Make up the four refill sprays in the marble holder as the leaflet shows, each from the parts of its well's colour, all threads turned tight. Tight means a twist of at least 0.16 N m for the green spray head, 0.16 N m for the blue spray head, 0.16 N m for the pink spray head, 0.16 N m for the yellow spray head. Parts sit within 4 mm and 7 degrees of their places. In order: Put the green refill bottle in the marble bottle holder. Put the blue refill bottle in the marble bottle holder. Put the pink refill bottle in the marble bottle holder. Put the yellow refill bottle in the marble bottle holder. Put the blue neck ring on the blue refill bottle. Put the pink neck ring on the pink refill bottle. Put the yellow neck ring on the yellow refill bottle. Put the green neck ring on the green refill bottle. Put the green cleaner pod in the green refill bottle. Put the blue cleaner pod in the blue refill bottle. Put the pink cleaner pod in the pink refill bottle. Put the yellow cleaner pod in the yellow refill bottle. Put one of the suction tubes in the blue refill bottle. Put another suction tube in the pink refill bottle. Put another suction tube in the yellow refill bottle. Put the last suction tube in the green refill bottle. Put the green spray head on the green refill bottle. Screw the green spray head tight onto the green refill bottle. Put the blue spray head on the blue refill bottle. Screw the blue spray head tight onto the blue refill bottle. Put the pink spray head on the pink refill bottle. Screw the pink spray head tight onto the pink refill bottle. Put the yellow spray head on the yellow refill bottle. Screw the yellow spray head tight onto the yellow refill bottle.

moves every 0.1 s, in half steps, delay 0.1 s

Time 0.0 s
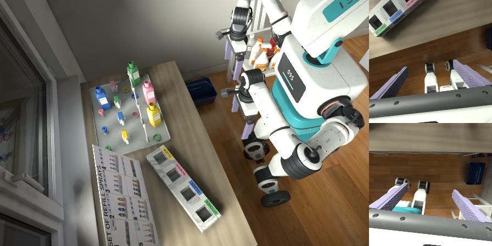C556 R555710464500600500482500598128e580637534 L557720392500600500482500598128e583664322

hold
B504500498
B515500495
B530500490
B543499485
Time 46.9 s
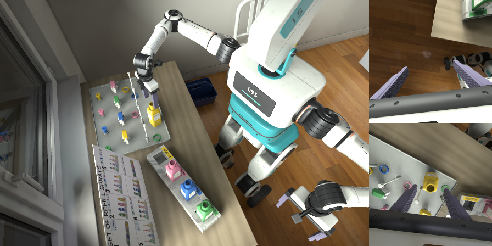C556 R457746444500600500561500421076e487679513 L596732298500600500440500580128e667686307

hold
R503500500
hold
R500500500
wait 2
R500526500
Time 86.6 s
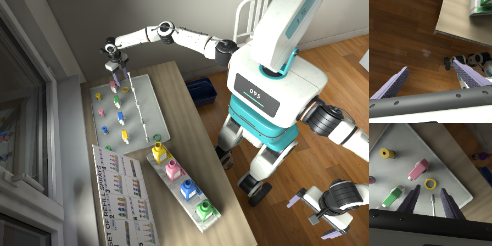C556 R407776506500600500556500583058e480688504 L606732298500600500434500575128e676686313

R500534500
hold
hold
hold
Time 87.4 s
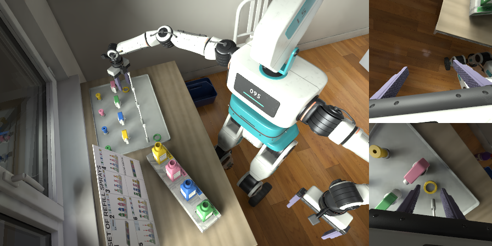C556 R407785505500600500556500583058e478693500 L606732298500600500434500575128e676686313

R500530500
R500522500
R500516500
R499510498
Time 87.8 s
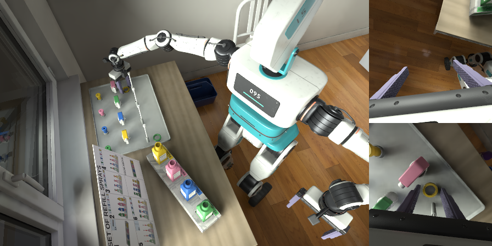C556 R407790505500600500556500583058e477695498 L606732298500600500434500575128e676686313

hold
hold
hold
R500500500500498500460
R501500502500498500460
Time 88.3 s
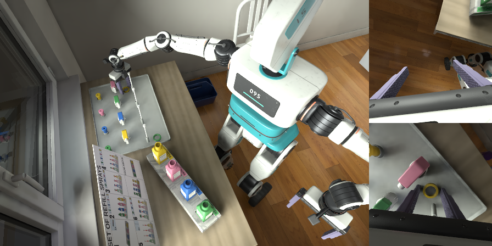C556 R407791505500600500556500583058e477696497 L606732298500600500434500575128e676686313

R501500502500500500460
hold
R500500500502500499460
R499500498500500500490
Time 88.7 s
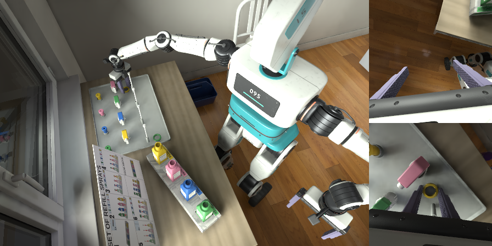C556 R407791505500600500556500583043e477696497 L606732298500600500434500575128e676686313

R499484498500500500490
R500458500500500500490
R501428502
R503406500
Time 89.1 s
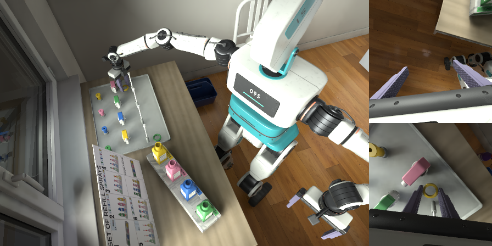C556 R407782505500600500556500583042e479691501 L606732298500600500434500575128e676686313

R502394499
R502390499
R505392491
R511396478
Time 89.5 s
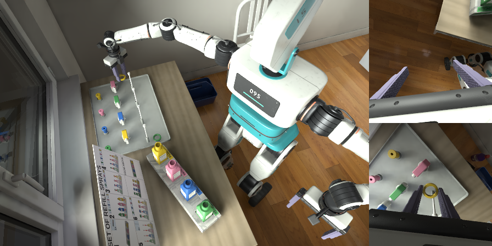C556 R407761505499600500556500583042e482686507 L606732298500600500434500575128e676686313

R524412457
R536436431
R545460413
R550480404
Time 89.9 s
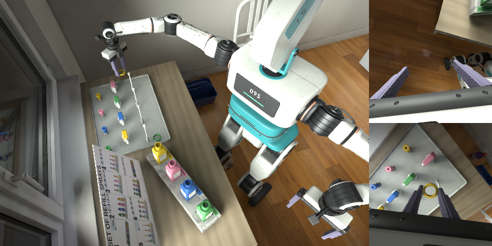C556 R413744494499600501556500583042e486683512 L606732298500600500434500575128e676686313

R552490400
R552494400
R554494399
R554496399
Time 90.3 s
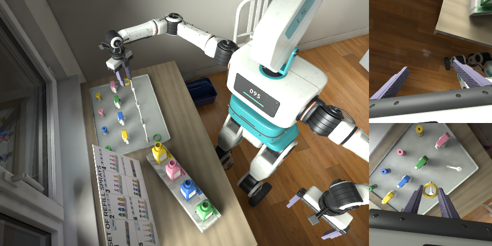C556 R424741472499600501556500583042e487683513 L606732298500600500434500575128e676686313

R552496400e482486478 Le500502500
R552494400e480480470
R552492400e489488481 Le501496502
R551494401e474486459
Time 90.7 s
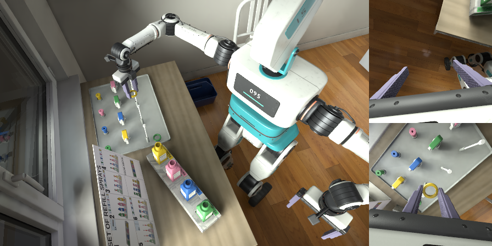C556 R435740450499600501556500583042e483681509 L606732298500600500434500575128e676686313

R551494401
R551492401
R552492403
R550494404
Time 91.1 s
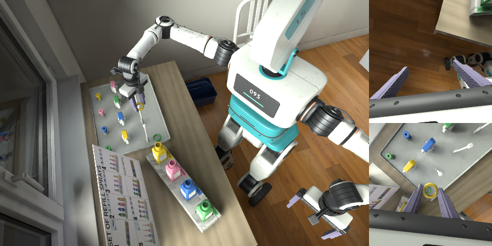C556 R446738428500600501556500583042e477677498 L606732298500600500434500575128e676686313

R549494402
R551494401e479474424
R552492403e482476419
R550492404e487482415
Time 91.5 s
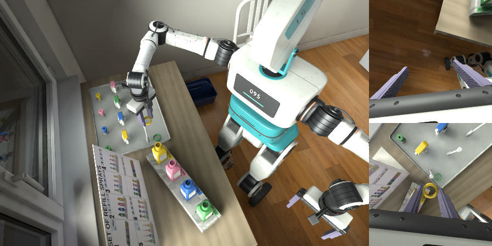C556 R459737404500600501556500583042e470672478 L606732298500600500434500575128e676686313

R549496405
R547502406
R535514429
R517532468
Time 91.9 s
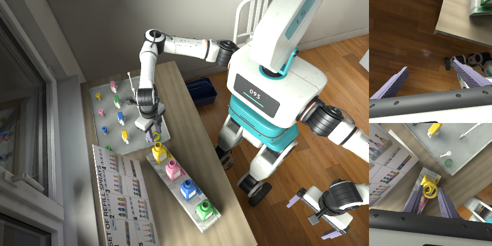C556 R468737386500600501556499583042e469670463 L606732298500600500434500575128e676686313

R503532495
hold
R498502501
hold
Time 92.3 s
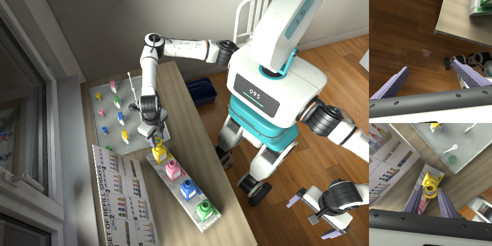C556 R469742384500600500556500583042e469672459 L606732298500600500434500575128e676686313

hold
R500518500
R499534498
R499528498
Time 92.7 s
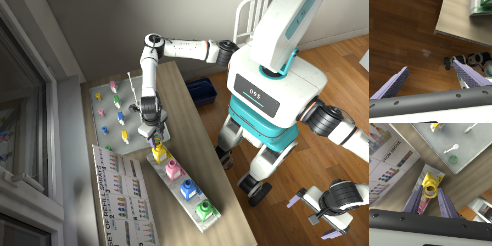C556 R469744384500600500556500583042e469672459 L606732298500600500434500575128e676686313

R500514500
R501510502
R500512500
R500510500
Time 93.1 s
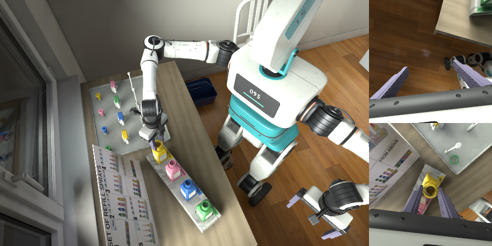C556 R469748384500600500556500583042e468674459 L606732298500600500434500575128e676686313

R500504500
hold
hold
R500514500
R500530500
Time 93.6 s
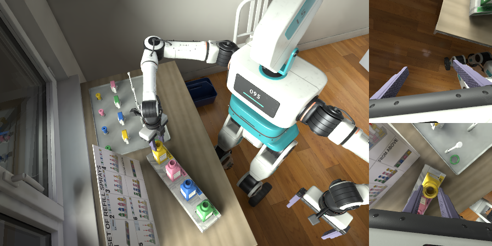C556 R469749384500600500556500583042e468675459 L606732298500600500434500575128e676686313

R500532500
R500522500
R500510500
hold
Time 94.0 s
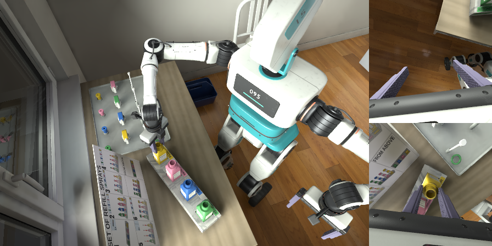C556 R469755384500600500556500583042e468677458 L606732298500600500434500575128e676686313

hold
R500500500500500500510
hold
hold
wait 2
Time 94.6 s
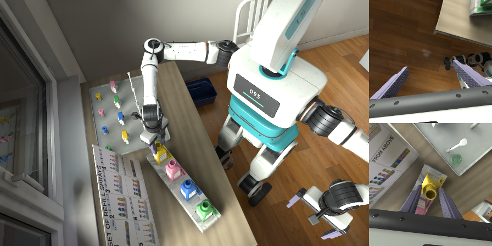C556 R469755384500600500556500583052e468678458 L606732298500600500434500575128e676686313

hold
R500486500
R500460500e503476500
R489454512505500506500
R470472533511498517500
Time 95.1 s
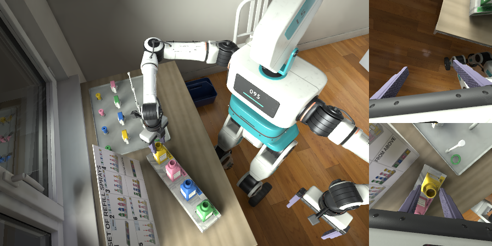C556 R469751384500600500556500583052e468675459 L606732298500600500434500575128e676686313

R457502549516494526500
R455526555519494529500
R462538557520494530500
R472542560520494530500
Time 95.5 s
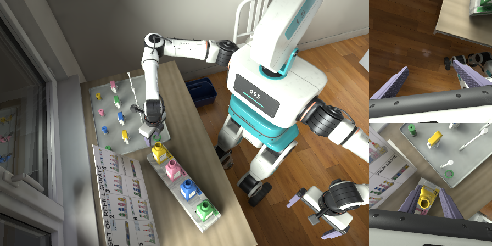C556 R461750393483598510553500585052e469673460 L606732298500600500434500575128e676686313

R482542559518494532500
R490540560518494532500
R500540562518494532500
R511544564517494533500
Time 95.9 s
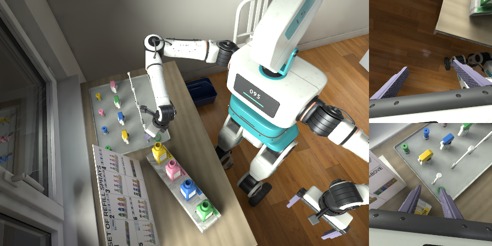C556 R456760408457587524548500587052e468676460 L606732298500600500434500575128e676686313

R516554554515494527500e499524470
R513570538511496519500
R508570522507498512500
R503558510
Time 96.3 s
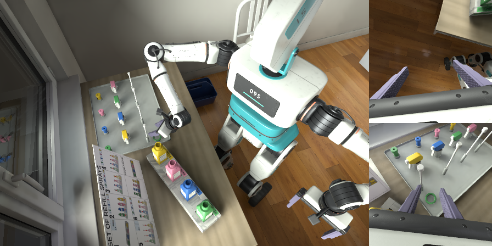C556 R459772418442576529545500589052e468681455 L606732298500600500434500575128e676686313

R501536502
R501514502
hold
hold
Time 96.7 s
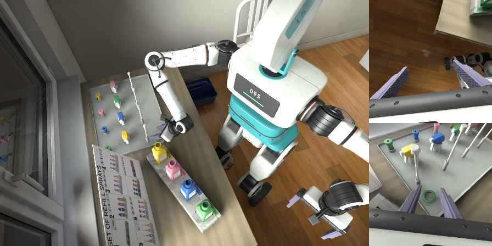C556 R460780419440574530545500589052e468687452 L606732298500600500434500575128e676686313

hold
R502516499
R503532497
R502534499
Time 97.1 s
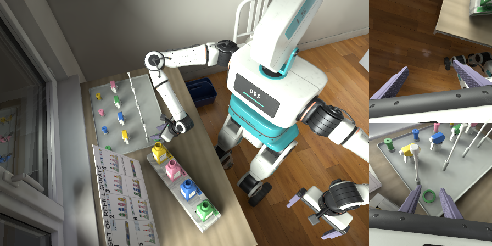C556 R460781419440574530545500589052e468688451 L606732298500600500434500575128e676686313

R499528498
R500522500
R502516499
R502510499
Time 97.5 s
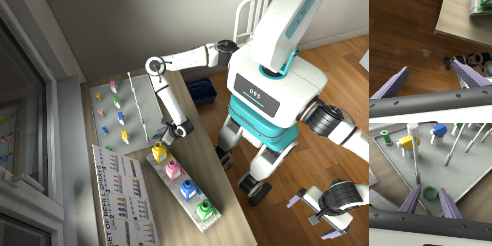C556 R460788419440574530545500589052e469692449 L606732298500600500434500575128e676686313

hold
hold
hold
R500498500500498500460
R500498500500498500460
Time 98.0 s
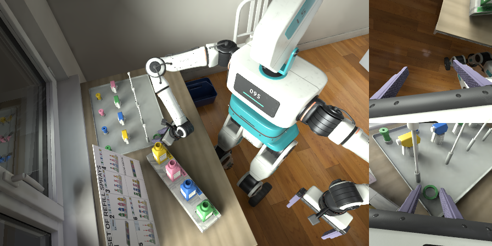C556 R460789419440574530545500589052e469692449 L606732298500600500434500575128e676686313

R498500501500500500460
hold
R500500500500500500490
R501500502500500500490
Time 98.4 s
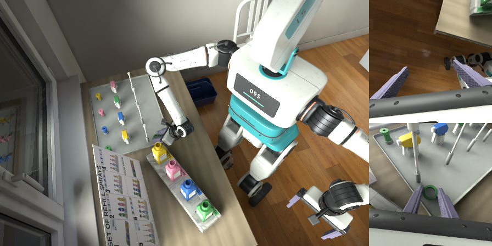C556 R460789419440574530544500590042e469692449 L606732298500600500434500575128e676686313

R500486500500500500490
R500458500
R502428499
R500404500
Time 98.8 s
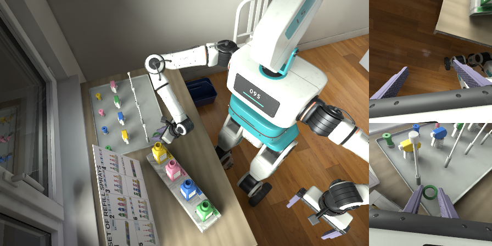C556 R460783419440575529544500590042e468690450 L606732298500600500434500575128e676686313

R500394500
R500390500
R504392492501498502500
R512396477501494502500e508444501
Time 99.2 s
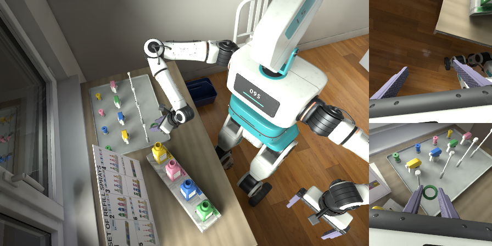C556 R460756418440575528543501590042e468674459 L606732298500600500434500575128e676686313

R525412456501484502500e512446477
R539434428501474502500e518444446
R548458411503468500500e523448427
R553478401502466499500e525466420
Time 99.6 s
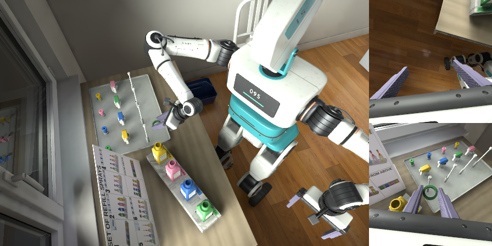C556 R468741404435574518526500596042e472662449 L606732298500600500434500575128e676686313

R555490400499464498500e526484424
R556494399499462498500
R556492399499462498500
R556492399500462500500
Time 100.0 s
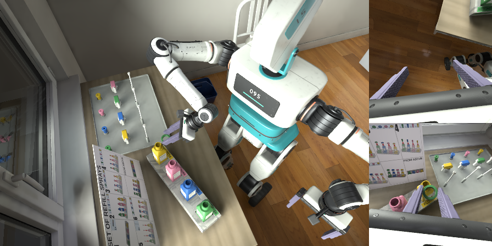C556 R480739381433574500499499600042e478659432 L606732298500600500434500575128e676686313

R558492398498462501500
R559492399497462500500
R559492399499462498500
R559492399499462498500
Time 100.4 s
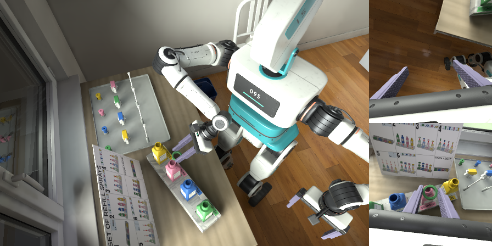C556 R492737362435574483474499597042e483659422 L606732298500600500434500575128e676686313

R559490399499462498500
R561490401499462498500
R561492401498462501500e528518461
R562492399498462501500e529518463
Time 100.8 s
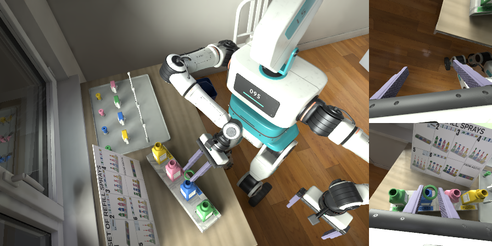C556 R505735339443575466448499585042e491660412 L606732298500600500434500575128e676686313

R561496401499464498500
R559500405499464498500
R542514429497472500500
R519530466497486500500
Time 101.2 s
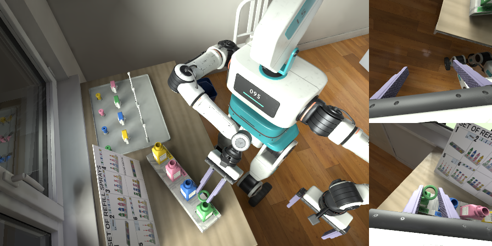C556 R518735318454575452427499569042e498663404 L606732298500600500434500575128e676686313

R502532493
R498516501
hold
hold
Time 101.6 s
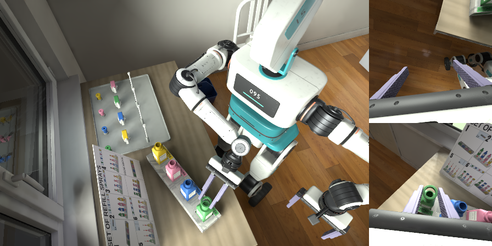C556 R519740316456574450425500566042e499667402 L606732298500600500434500575128e676686313

hold
hold
hold
R497500500
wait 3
R502518499
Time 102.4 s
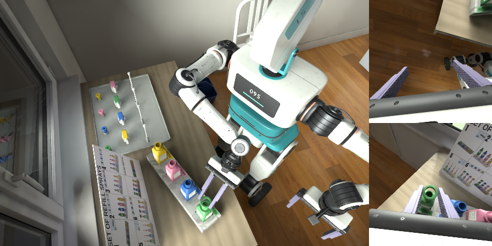C556 R519740316456574450425500566042e499667402 L606732298500600500434500575128e676686313

R500532497
R500528497
R500514500
R500510500
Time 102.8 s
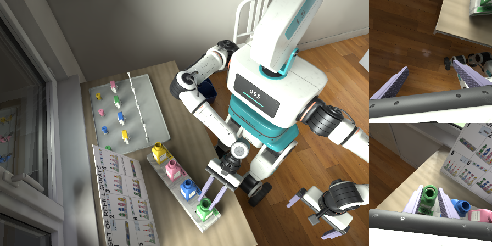C556 R519745316455574450425500566042e500670401 L606732298500600500434500575128e676686313

R500512500
hold
R500502500
hold
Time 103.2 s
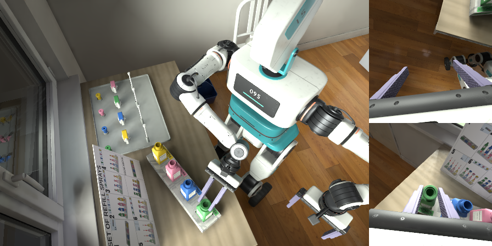C556 R519747316455574450425500566042e500671400 L606732298500600500434500575128e676686313

R500500500
R500504500
R500516500
R500528500
R500528500
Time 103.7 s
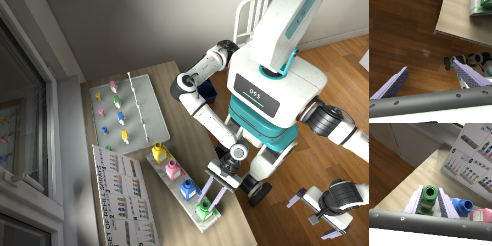C556 R519748316456574450425500566042e500671400 L606732298500600500434500575128e676686313

R500522500
R501512502
hold
hold
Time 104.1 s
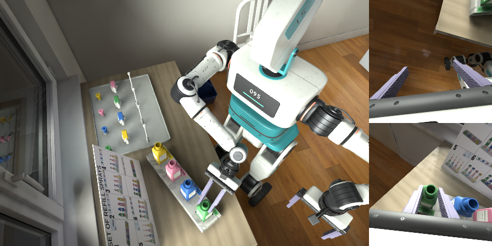C556 R519753316455574450425500566042e500674399 L606732298500600500434500575128e676686313

hold
R500502500502500499510
hold
hold
hold
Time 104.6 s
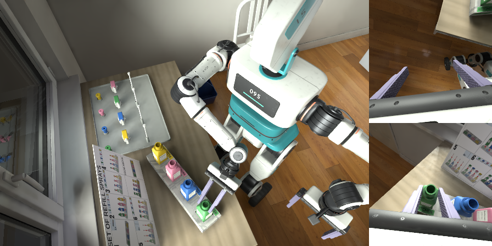C556 R519753316456575450425500566052e500674399 L606732298500600500434500575128e676686313

R499484498
R500456500
R494430505
R480412514500502500500
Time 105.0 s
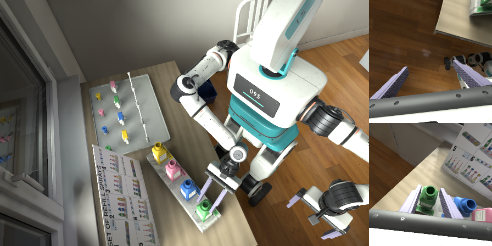C556 R519747316456575450425500566052e499669401 L606732298500600500434500575128e676686313

R459414526502504499500
R436434542505506496500
R420458554506508495500
R411478558506508495500
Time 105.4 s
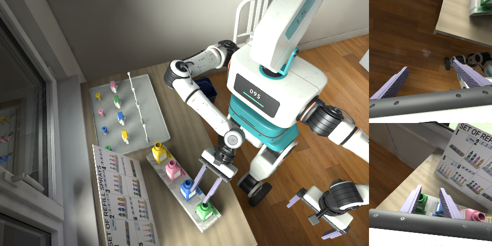C556 R510731322455576452427500568052e493661409 L606732298500600500434500575128e676686313

R409486560506510495500
R408490561506510495500
R408492561506510495500
R409492562506510495500
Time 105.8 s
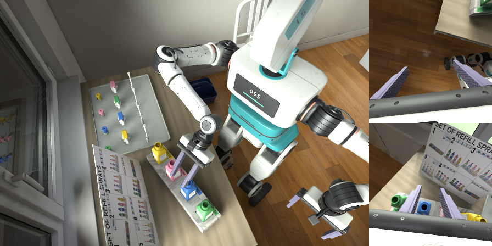C556 R488727337456580459432500573052e479659430 L606732298500600500434500575128e676686313

R409490562506508495500
R408490561506508495500
R408490561506510495500
R410490561505510493500
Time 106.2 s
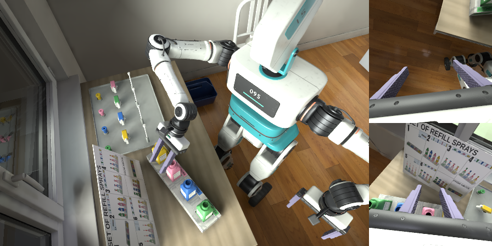C556 R470725349457583464436500577052e474660443 L606732298500600500434500575128e676686313

R410490561505510493500
R409490562505510496500
R408490561505510496500e495504551
R409490560505508493500e499502545
